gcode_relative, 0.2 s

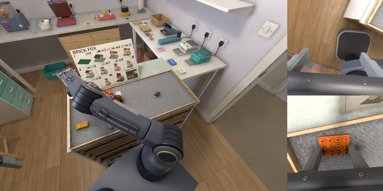R 642 -33 27, 0 0 -100, -41 -91 0, 57. L 328 291 234, 0 0 -100, 0 -100 0, 110. Base. Head -40 52. Camera 30 -47 659, 47 -40 -79, -65 -76 0

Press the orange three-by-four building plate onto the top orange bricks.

T1 G91 G1 X-0.2 Y0.3 Z0.0 A0.1 B0.2 C0.0 S47.0
